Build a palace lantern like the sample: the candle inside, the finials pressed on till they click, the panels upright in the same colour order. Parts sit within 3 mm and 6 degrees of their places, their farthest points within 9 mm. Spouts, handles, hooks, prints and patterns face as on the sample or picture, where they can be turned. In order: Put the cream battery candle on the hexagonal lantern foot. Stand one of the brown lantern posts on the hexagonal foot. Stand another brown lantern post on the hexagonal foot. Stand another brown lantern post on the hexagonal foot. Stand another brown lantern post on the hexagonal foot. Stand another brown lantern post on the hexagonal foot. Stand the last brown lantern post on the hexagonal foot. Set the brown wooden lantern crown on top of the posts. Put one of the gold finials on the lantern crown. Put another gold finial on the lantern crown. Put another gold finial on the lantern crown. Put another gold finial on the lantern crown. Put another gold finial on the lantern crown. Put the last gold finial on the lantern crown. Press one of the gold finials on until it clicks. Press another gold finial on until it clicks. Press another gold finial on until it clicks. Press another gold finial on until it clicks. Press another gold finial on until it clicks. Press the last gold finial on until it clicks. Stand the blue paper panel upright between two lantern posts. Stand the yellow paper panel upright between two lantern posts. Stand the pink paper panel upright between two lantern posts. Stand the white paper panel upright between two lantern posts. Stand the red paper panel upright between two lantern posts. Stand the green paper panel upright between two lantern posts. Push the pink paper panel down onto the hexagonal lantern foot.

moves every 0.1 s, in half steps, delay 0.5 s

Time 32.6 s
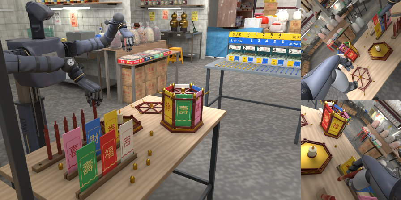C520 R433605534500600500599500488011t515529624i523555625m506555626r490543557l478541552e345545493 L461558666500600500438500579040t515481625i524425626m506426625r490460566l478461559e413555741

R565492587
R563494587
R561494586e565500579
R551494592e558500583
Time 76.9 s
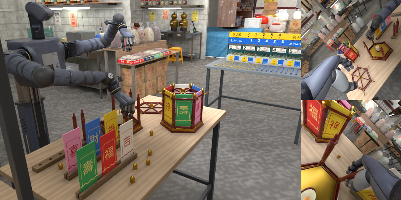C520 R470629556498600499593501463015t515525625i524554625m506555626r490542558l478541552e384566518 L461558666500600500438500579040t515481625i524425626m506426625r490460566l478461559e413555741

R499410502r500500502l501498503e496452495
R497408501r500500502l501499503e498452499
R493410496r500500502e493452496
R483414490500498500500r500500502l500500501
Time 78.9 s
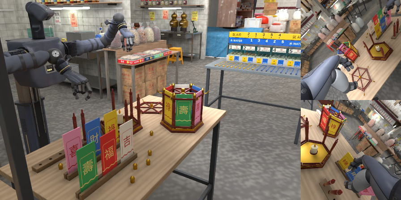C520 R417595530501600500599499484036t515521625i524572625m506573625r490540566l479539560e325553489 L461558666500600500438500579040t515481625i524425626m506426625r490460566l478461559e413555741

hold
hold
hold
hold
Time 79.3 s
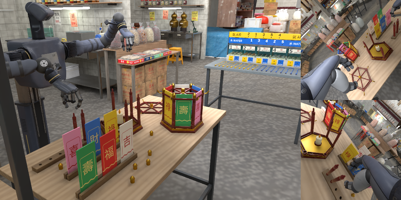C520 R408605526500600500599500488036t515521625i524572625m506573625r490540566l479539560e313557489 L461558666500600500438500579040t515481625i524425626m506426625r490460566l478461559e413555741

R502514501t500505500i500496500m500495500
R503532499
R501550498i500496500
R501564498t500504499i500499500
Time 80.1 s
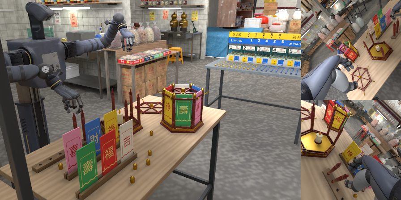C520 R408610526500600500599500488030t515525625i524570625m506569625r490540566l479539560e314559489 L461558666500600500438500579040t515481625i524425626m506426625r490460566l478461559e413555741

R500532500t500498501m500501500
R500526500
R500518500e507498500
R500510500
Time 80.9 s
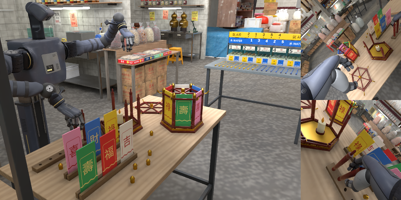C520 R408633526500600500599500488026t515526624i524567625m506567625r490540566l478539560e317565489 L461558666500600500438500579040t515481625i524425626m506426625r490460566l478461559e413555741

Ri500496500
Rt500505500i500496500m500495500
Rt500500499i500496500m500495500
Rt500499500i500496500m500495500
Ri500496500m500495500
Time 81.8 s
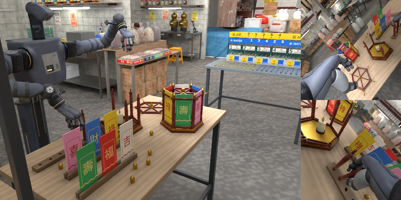C520 R408635526500600500599500488017t515529624i524562625m506561625r490540566l478539560e317564489 L461558666500600500438500579040t515481625i524425626m506426625r490460566l478461559e413555741

Ri500495500
Rt500506499i500499499m500497499
Rt501509498i499499499m500496499r500500498l501500498
Rt501508498i499500499r500500497
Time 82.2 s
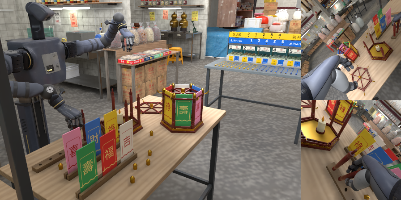C520 R408635526500600500599500488013t515528625i524556625m506556626r490540566l478539560e317564489 L461558666500600500438500579040t515481625i524425626m506426625r490460566l478461559e413555741

R500496500i499498500m500496499l501500497
R500482500i499497499r500500497
R501464498l500500498
R500444500t500507499r500501498l500501498
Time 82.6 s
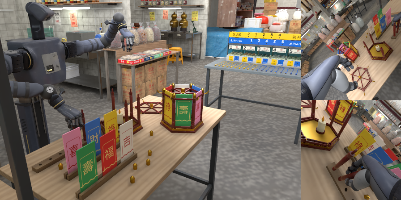C520 R408635526500600500599500488012t515528625i524554626m506557626r490540566l478539560e317564489 L461558666500600500438500579040t515481625i524425626m506426625r490460566l478461559e413555741

R503428502i500498499r500501498
R520418502m499496498
R541416505
R567438511
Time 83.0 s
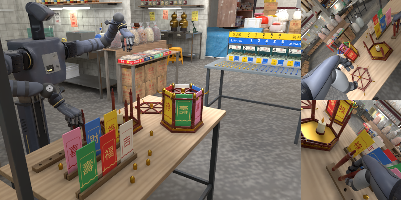C520 R408633526500600500599500488011t516529625i523554626m507557626r490540563l479539557e317564489 L461558666500600500438500579040t515481625i524425626m506426625r490460566l478461559e413555741

R588466519e596484505
R594488534e609488512
R588498551e607494518
R571504573t499508498i499497499m500495498r499501499l500500499e602498527 Le504506498
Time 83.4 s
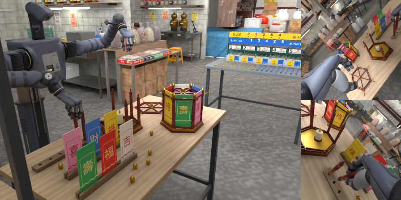C520 R411616526501600500599499488011t516529625i524554625m506557626r490541560l479540555e316561488 L461558666500600500438500579040t515481625i524425626m506426625r490460566l478461559e413555741

R554502587t499509498r499501498e597496533
R540502595t499508498l500501498
R530500600t500507498i500498499l500500499
R510502603
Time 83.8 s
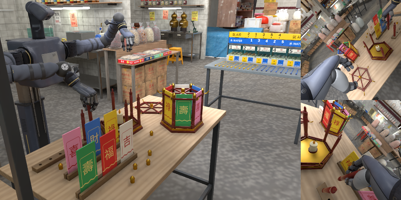C520 R430609532500600500599500488011t516530625i524554625m506557626r490541560l479540555e335557490 L461558666500600500438499579040t515481625i524425626m506426625r490460566l478461559e413554741

R487502601r500500501l501500501
R462502594
R445506583e536498526
R446524568t500508498e531508523
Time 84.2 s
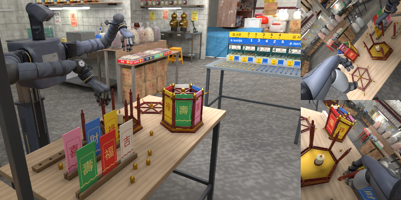C520 R441610552500600500599500488011t515530625i524554625m506557626r490542559l478541553e356557496 L461558666500600500438500579040t515481625i524425626m506426625r490460566l478461559e413556740

R456542551r500500499e525520521
R475546527t499507498
R492540509
R500528500i499499500
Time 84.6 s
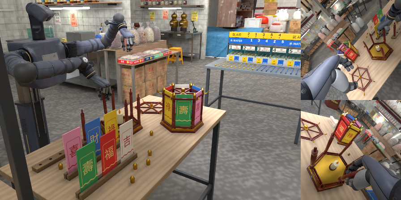C520 R437610573500600500599500488011t515530625i524554625m506557626r490542559l479541554e370558505 L461558666500600500438500579040t515481625i524425626m506426625r490460566l478461559e413556740

R498516499
hold
hold
hold
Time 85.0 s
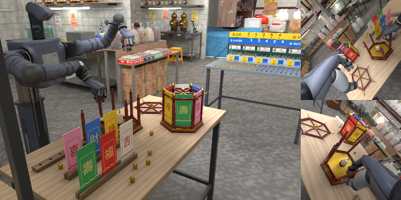C520 R429619583500600500599500488011t515530625i524554625m506557626r490542559l479541554e376561509 L461558666500600500438500579040t515481625i524425626m506426625r490460566l478461559e413555741

R503504499501500503500
R504510500500500507500
R504514500
R503516499
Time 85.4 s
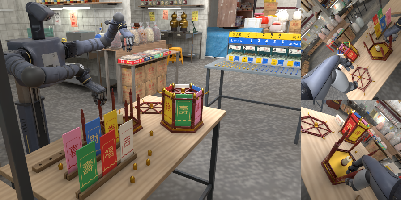C520 R429622583500600500599500488011t515529625i523554625m506557626r490542559l479541554e376564510 L461558666500600500438500579040t515481625i524425626m506426625r490460566l478461559e413555741

R500514500499500502500
R500510500
hold
Rt500508498i500498499
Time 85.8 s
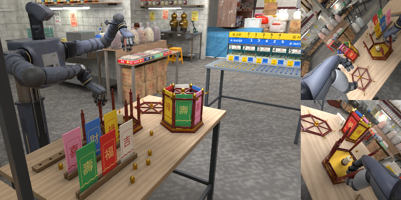C520 R429623583497600500599503488011t515529625i523554625m506557626r490542559l479541554e376564510 L461558666500600500438500579040t515481625i524425626m506426625r490460566l478461559e413555741

Rt500509498i500497499m500494497l500500499
Rr500501499
R500504500
R503510499r500501499l500500499
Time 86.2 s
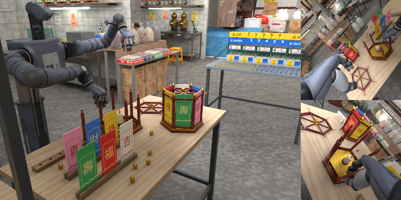C520 R429626583496600500599504488011t515529624i523554625m506556626r490542559l479541554e377566511 L461558666500600500438500579040t515481625i524425626m506426625r490460566l478461559e413555741

R505516499
R503522499
R500526500
R501524498
R501520498
Ri499500500m500496499
hold
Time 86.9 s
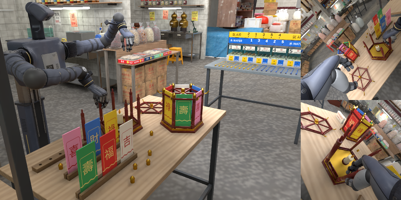C520 R430626583496600500599504488010t515529625i524553625m507556625r490542558l478541553e377566511 L461558666500600500438500579040t515481625i524425626m506426625r490460566l478461559e413555741

R499514497
hold
Rt500508498m499497499
Rt500503500m500499500
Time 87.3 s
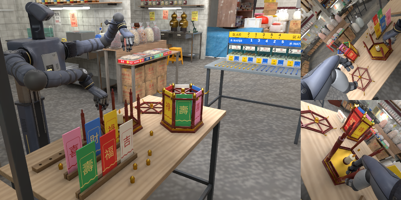C520 R430629583497600500599503488010t515528625i524552625m506555625r490543558l478541552e377568511 L461558666500600500438500579040t515481625i524425626m506426625r490460566l478461559e413555741

R499512497t500499500i500501500m500501500
Rt500498500i500502500m500502500
R499510497t500497500i500504500m500504500
Rt500496500i500505500m500505500
R499506497t500490499i500516500m500514499r500498503l501499502
R498494499t500493500i501515501m500513500r500499504l501498503e501488498
R498476499t500498499r500500504l501499505e501480498
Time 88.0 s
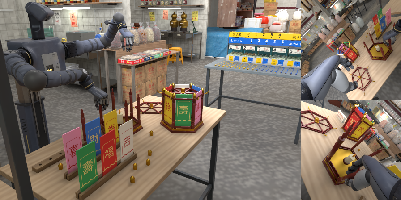C520 R430630583497600500599503488013t515527625i523553625m507556626r490543558l478541552e377568511 L461558666500600500438500579040t515481625i524425626m506426625r490460566l478461559e413555741

R500448500t500502499i500505500r500500504e501468498
R498428499t500503500i500502500r500500502l500500503e499454495
R498418499r500500502
R500416500r500500502l500500502
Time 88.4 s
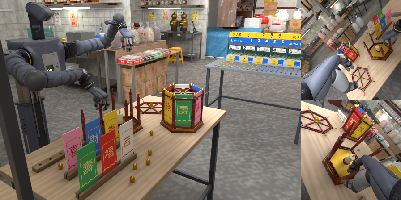C520 R430630583497600500599503488024t515522625i523560625m507563625r490542558l478541553e377568511 L461558666500600500438500579040t515481625i524425626m506426625r490460566l478461559e413555741

R500416500
R498418492r500499501
R488430465500494500500r500499501
R477448436500488500500e431474451
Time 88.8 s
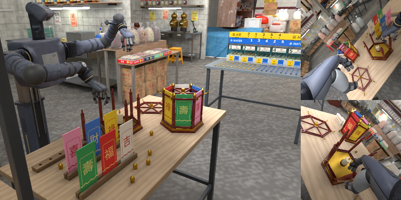C520 R430620583496600500599504488037t515520624i523572625m507572625r490541563l479539558e377561510 L461558666500600500438500579040t515481625i524425626m506426625r490460566l478461559e413555741

R471472414501486498500
R467492405501486498500
R467502402501484498500
R466502404501484498500
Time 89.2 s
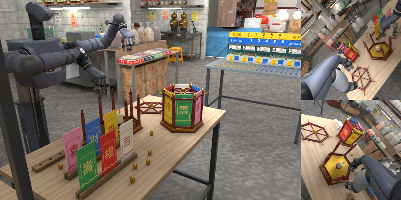C520 R430599581497600500599503488036t515521625i524572626m507572625r490541565l479539560e376552510 L461558666500600500438500579040t515481625i524425626m506426625r490460566l478461559e413555741

R466504404499484497500
R468510407499484497500
R475532428501488498500
R482550451500492500500
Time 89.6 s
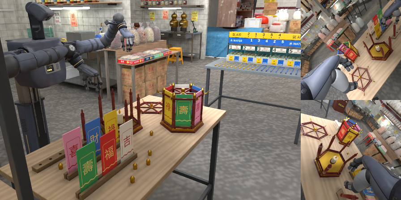C520 R424594565497600500600503497036t515521625i524572626m507572625r490540566l479539560e357550497 L461558666500600500438500579040t515481625i524425626m506426625r490460566l478461559e413555741

R493550475500496500500e469510498
R500540493
R500526500
R499514502
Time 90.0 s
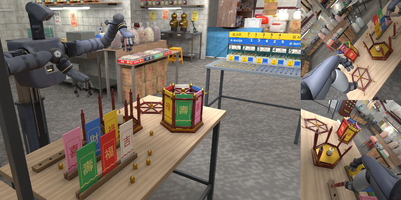C520 R417596542500600500599500511036t515521625i524572626m507572625r490540566l479539560e332555489 L461558666500600500438500579040t515481625i524425626m506426625r490460566l478461559e413555741

R500506500
hold
hold
hold
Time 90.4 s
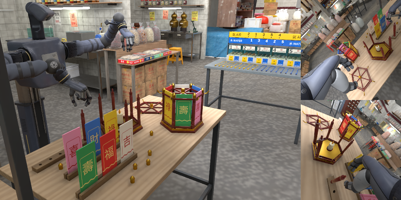C520 R415606537500600500599500513036t515521625i524572626m507572625r490540566l479539560e324558488 L461558666500600500438500579040t515481625i524425626m506426625r490460566l478461559e413555741

R502514501t500502500i500499500m500499500
R503532499498498499500t500507499i500497499m500497499r500500499l500500499
R501550498t500504500i500496500m500496500r500500501l501500500
R500562500500500500500t500503500i500498500m500498500r499500500
R500570500t500506499i500497500m500497500r500500498l500500498
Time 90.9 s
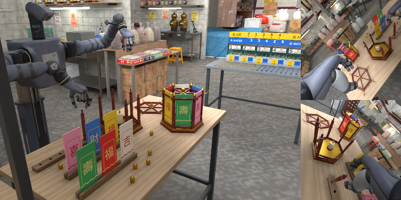C520 R415607537500600500599500513036t515521625i524572626m507572625r490540566l479539560e324559488 L461558666500600500438500579040t515481625i524425626m506426625r490460566l478461559e413555741

R500570500t500501500i500499500m500499500r500500499l500499500
R499558502t500505499i500497499m500497499r500500499l500500499
R500542500t500498500i500499500m500499500r500500502l500500501
R498532499t500498500r500500501
